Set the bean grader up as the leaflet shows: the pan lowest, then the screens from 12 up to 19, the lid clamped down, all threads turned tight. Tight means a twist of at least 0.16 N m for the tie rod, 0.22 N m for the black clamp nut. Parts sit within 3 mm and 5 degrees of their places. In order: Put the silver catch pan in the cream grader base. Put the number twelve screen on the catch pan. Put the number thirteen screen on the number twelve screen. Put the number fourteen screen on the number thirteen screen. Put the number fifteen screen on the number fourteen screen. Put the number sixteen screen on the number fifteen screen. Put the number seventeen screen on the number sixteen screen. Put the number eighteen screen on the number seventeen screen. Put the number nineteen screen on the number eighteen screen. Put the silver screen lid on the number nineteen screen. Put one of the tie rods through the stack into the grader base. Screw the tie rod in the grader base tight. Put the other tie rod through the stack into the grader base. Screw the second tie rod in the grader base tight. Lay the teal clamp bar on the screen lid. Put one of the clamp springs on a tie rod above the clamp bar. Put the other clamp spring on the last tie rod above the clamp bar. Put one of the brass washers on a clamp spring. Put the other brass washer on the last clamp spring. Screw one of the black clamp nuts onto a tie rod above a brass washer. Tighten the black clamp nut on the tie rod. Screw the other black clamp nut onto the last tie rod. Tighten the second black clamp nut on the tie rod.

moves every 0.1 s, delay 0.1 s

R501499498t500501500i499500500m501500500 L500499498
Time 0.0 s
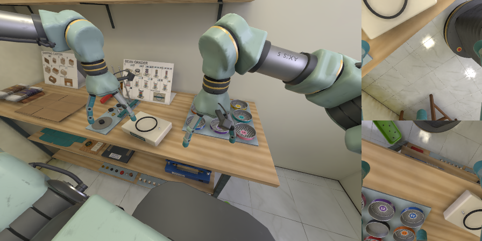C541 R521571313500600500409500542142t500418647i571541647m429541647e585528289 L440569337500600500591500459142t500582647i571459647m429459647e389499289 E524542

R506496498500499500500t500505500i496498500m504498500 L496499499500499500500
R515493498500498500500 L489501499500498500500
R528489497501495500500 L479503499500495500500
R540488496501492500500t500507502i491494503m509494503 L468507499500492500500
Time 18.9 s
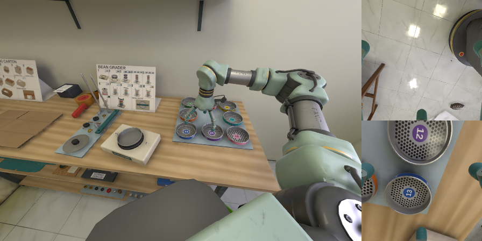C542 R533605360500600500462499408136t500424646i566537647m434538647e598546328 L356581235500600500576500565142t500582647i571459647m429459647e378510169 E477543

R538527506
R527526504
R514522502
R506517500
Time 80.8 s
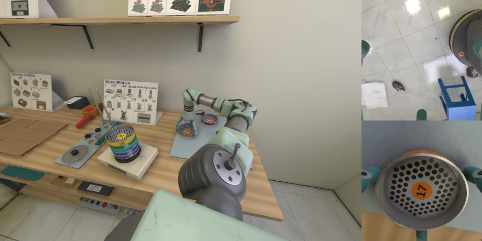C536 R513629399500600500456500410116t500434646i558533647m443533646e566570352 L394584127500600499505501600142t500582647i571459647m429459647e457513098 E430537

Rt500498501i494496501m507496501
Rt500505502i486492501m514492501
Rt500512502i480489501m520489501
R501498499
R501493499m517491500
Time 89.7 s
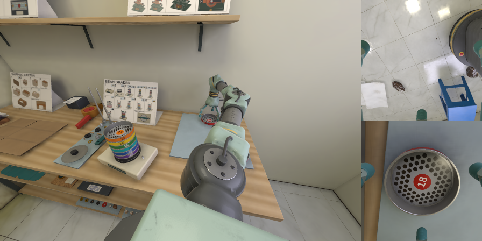C536 R555621428500600500457500410135t500424646i566538646m434538647e558560358 L394584127500600499505501600142t500582647i571459647m429459647e457513098 E430537

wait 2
R500504498
R501510498
R501515498
R501516499
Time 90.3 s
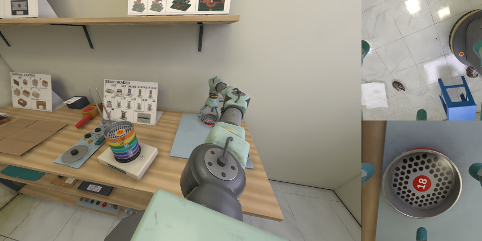C536 R555625428500600500457500410135t500424646i566538646m434538647e558561358 L394584127500600499505501600142t500582647i571459647m429459647e457513098 E430537

R501514499
R501510499
hold
hold
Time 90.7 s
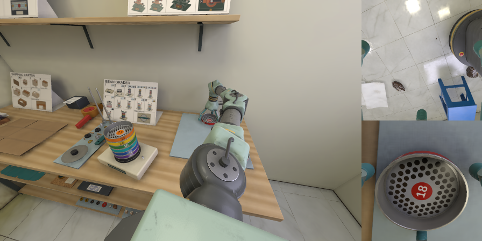C536 R555629428500600500457500410135t500424646i566538646m434538647e558562358 L394584127500600499505501600142t500582647i571459647m429459647e457513098 E430537

hold
Rt500504500i495498500m504498500
Rt500512500i489494500m510494500
Ri489494500m510494500
Rt500509500i495497500m509494500
Rt500502500m501500500
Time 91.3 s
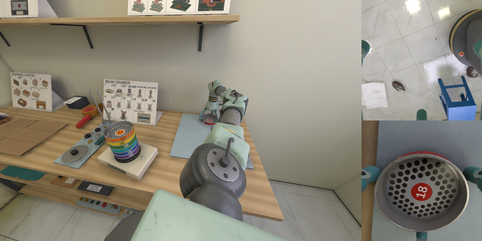C536 R555629428500600500457500410116t500434646i557533646m442533647e558562358 L394584127500600499505501600142t500582647i571459647m429459647e457513098 E430537

Rt500499501i491495501m507496501
Rt500504502i484491501m514492501
Rt500510502i479488501m520489501
Rt500512502i481490501m519491501
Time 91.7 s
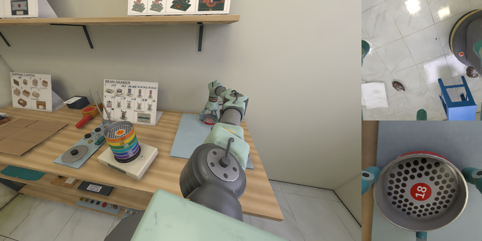C536 R555629428500600500457500410115t500433647i556532646m443532647e558562358 L394584127500600499505501600142t500582647i571459647m429459647e457513098 E430537

R500496499
R500492499
R500485499
R500479498t500511501
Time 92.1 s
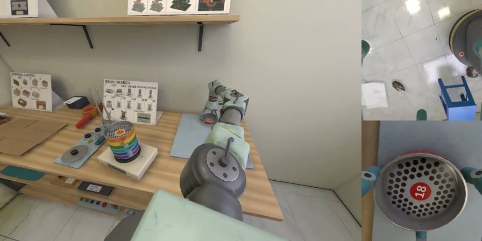C536 R555627428500600500457500410113t500434648i556531647m444531647e558561358 L394584127500600499505501600142t500582647i571459647m429459647e457513097 E430537

R497476497e503497500
R493475495
R485476492
R479476488
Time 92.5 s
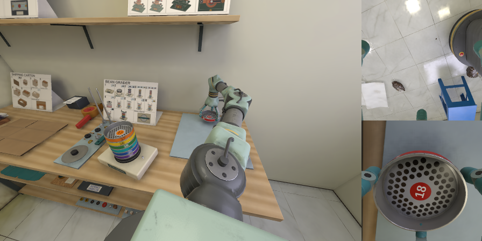C536 R553620427500600500457500410113t500434648i556531647m444531647e559561357 L394584127500600499505501600142t500582647i571459647m429459647e457513098 E430537

R472475485
R467472482
R460470480
R455467478
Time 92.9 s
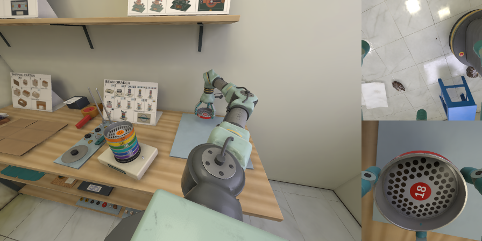C536 R541610421500600500457501410113t500434648i556531647m444531647e564558355 L394584127500600499505501600142t500582647i571459647m429459647e457513098 E430537

R449464475
R445461473499500501500
R443460473
R444461475e479484510
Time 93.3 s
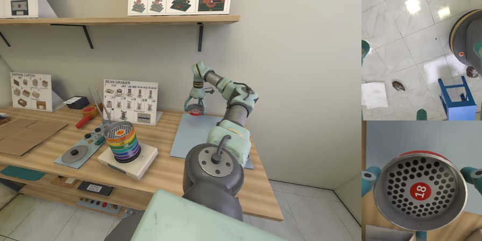C536 R524599413500600500457500410113t500434648i556531647m444531647e562555356 L394584127500600499505501600142t500582647i571459647m429459647e457513098 E430537

R447463477e476482511
R450467477e475484511
R452471477e473490511
R455475476i481490500m518490501e473495511 Le499500501
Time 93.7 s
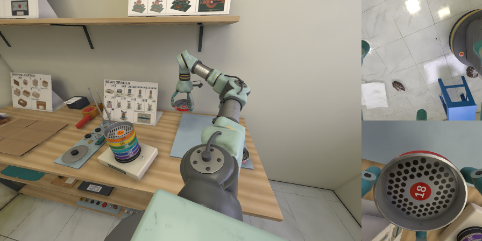C536 R504586405500600500457500410113t500434648i556531647m444531647e555550360 L394584127500600499505501600142t500582647i571459647m429459647e457513098 E430537

R461481477e475499509
R468486479e477504507
R473488481
R481491485
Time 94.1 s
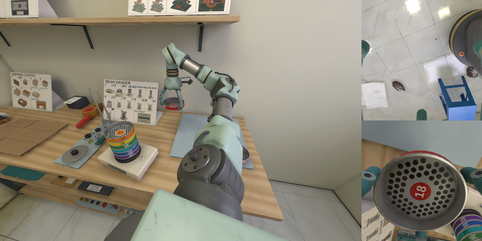C536 R490580397500600500457500410113t500433648i556531647m444531647e546548363 L394584127500600499505501600142t500582647i571459647m429459647e457513098 E430537

R489494489500501501500e491504503
R495496493e498494500 Le498499500
R495496494500500500500e500489499 Le498499501
R493497494
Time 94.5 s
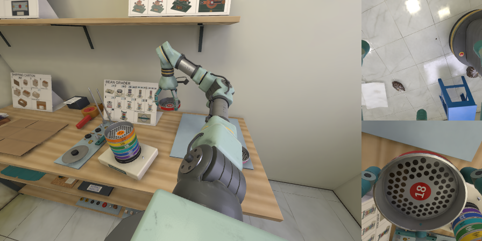C536 R486579394500600500456500410113t500433648i556531647m444531647e542550365 L394585127500600499505501600142t500582647i571459647m429459647e457513098 E430537

R492497493t500510501i482489501
R491495493
R488495489
R476493478
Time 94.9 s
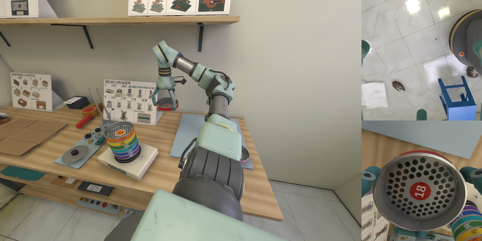C536 R482578392501600500457500410113t500433647i556530647m444531647e541545365 L394584127500600499505501600142t500582647i571459647m429459647e457512098 E430537

R463491466e483463498
R451490455
R445490449
R443491447
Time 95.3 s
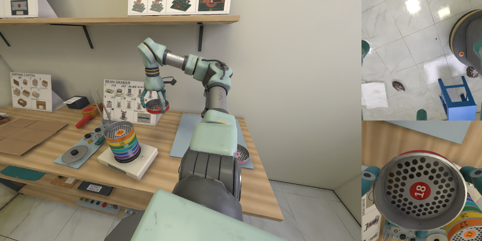C536 R469575380501600500457500410113t500433647i556530647m444531647e536535364 L394584127500600499505501600142t500582647i571459647m429459647e457512098 E430537

R444493447
R446495447
R449496448e451479493
R455498454
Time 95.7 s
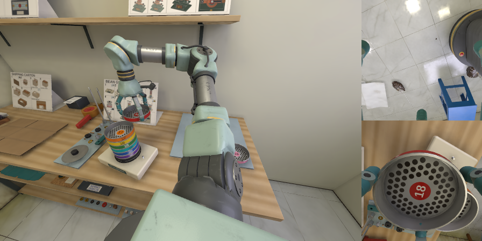C536 R446573359501600500457501410113t500433647i556530647m444531647e515520362 L395584127500600499505501600142t500582647i571459647m429459647e458512098 E430537

R462500461
R473503473
R483506483
R493508492
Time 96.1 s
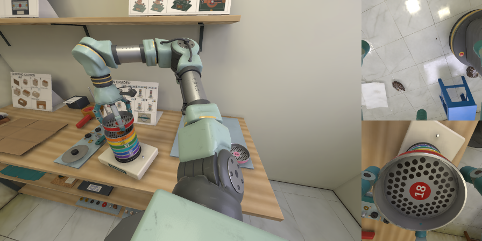C536 R435574348501600500457500410113t500433647i556530647m444531647e505517360 L395584127500600499505501600142t500582647i571459647m429459647e458512098 E430537

R498508498
R501506500500500501500
hold
Rm517489501
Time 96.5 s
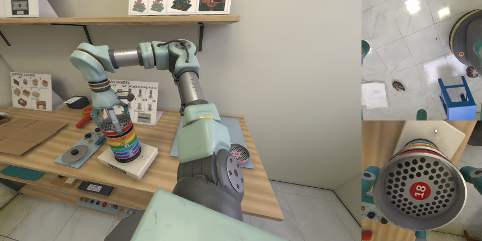C536 R433577347500600500457500410113t500433647i556530647m444531647e502518360 L395584127500600499505501600142t500582647i571459647m429459647e458512098 E430537

hold
hold
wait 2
R502498501
hold
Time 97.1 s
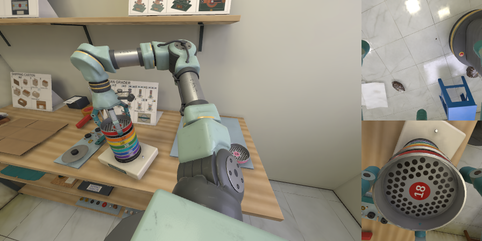C536 R433577347500600500457500410113t500432647i555530647m443530647e503518360 L395584127500600499505501600142t500582647i571459647m429459647e458512098 E430537

hold
hold
R502503500
R503507499
R503509499
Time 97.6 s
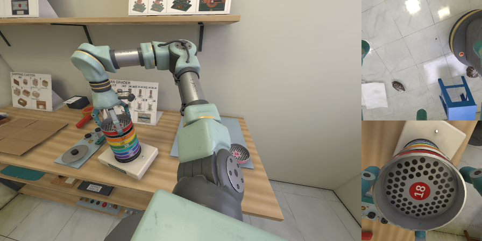C536 R434578347500600500457500410113t500432647i555530647m443530647e503518360 L395584127500600499505501600142t500582647i571459647m429459647e458512098 E430537

R502508500
R501505500
Ri483490500m519491501
hold
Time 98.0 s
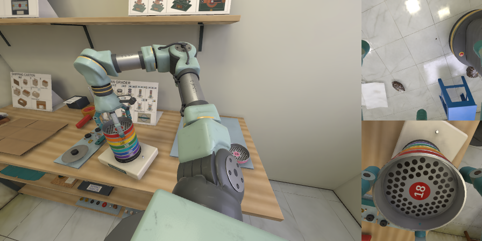C536 R434581347500600500457500410113t500432647i555530647m443529647e503520361 L395584127500600499505501600142t500582647i571459647m429459647e458512098 E430537

hold
Rt500506501i491495501m509495501
Rt500501500i499500500m500499500
R502499500t500498500i501501500m499501500
R502497500t500497500i502501500m498501500
R502489500t500496500i503502500m497502500
R502479501t500494500i507505500m493505500e501494498
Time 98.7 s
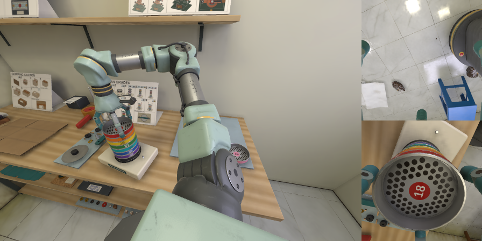C536 R434581347500600500457500410119t500429647i558531647m441531647e503519361 L395584127500600499505501600142t500582647i571459647m429459647e458512098 E430537

R507471507500499500500t500495500i508506500m493506500
R514469516500497500500
R528474530500495500500i503503500
R539483541500494500500
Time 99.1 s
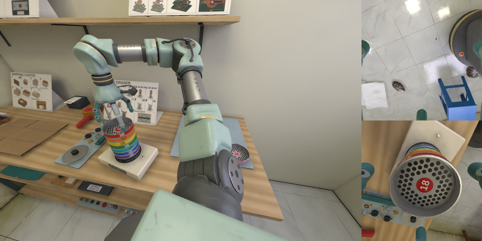C536 R439570352500600500459500409136t500423647i566537647m434537647e509517360 L395584127500600500505500600142t500582647i571459647m429459647e458512098 E430537

R548496548500493500500i500501500m500501500
R550509548500492500500e545525509
R550524543501491500500e541537511
R547537536501490499500
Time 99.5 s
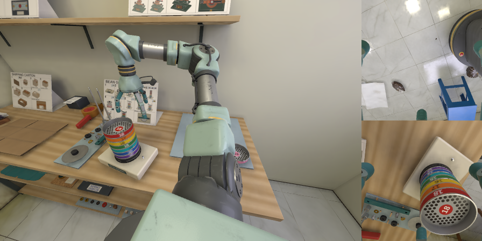C536 R455572369499600499468499405137t500423647i566538647m434538647e525525363 L395584127500600500505500600142t500582647i571459647m429459647e457512098 E430537

R543546528501491499500
R539549522501491499500
R533543517501493499500
R528534514500494499500
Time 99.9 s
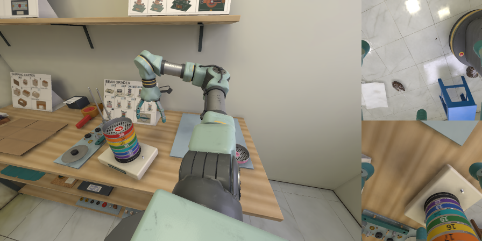C536 R470589378499600500479500402137t500423647i566538647m434538647e538544365 L394584127500600499505501600142t500582647i571459647m429459647e457512098 E430537

R523523512500496499500
R519516510
R517511510501498500500
R517508509
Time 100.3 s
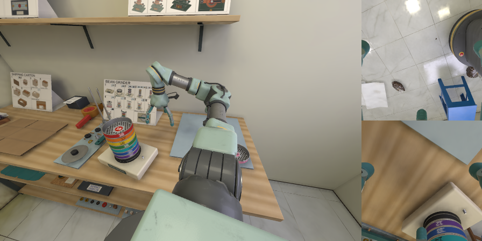C536 R476596382500600499483499401137t500423647i566538647m434538647e541557365 L394584127500600499505501600142t500582647i571459647m429459647e457512098 E430537

R516506509500498500500e507512497
R515504509e509502497
R513502508e506501498
R510501506e506501498
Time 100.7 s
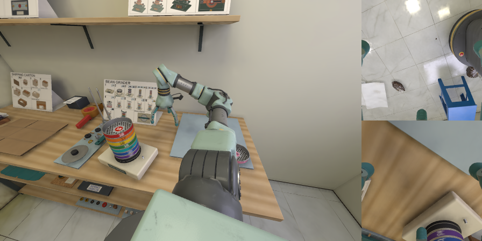C536 R481599385499600499485499401137t500423647i566538647m434538647e543564364 L394584127500600499505501600142t500582647i571459647m429459647e457512098 E430537

R507500504
R504499503501499499500
hold
hold
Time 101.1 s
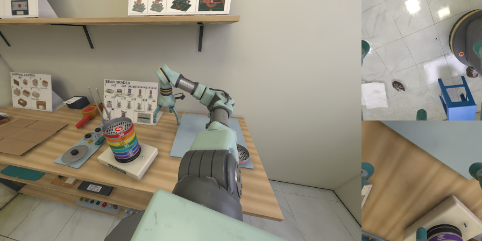C536 R483599387500600500486500401137t500423647i566538647m434538647e545564364 L394584127500600499505501600142t500582647i571459647m429459647e457512098 E430537

hold
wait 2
R501499498
hold
hold
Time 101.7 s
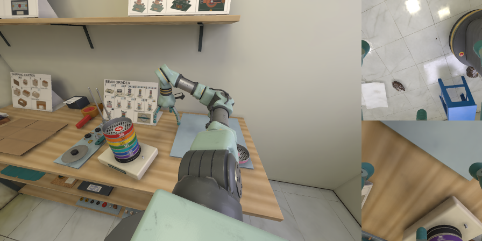C536 R483599387500600500486500401137t500423647i566538647m434538647e545564364 L394584127500600499505501600142t500582647i571459647m429459647e457512098 E430537

hold
hold
B503505493
B509514481
B516523467
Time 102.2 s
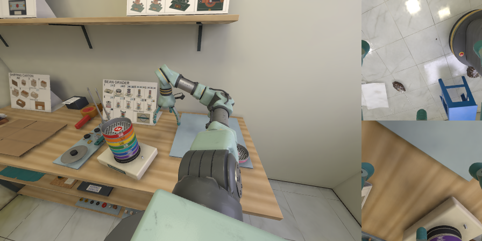C536 R483599387500600500486500401137t500423647i566538647m434538647e543564363 L394583126499600499505501600142t500582647i571459647m429459647e456512097 E430537

B522532455
B528540444
R499498498500500500500 B533546435
B536550429
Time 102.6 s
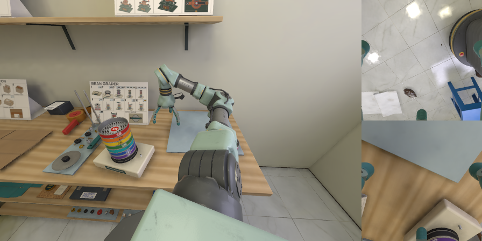C536 R483599386500600500486500401137t500423647i566538647m434538647e543564366 L394584126500600500505500600142t500582647i571459647m429459647e462512098 E430537

R500500501 B538552425
B539552423
B539551424
B536549429
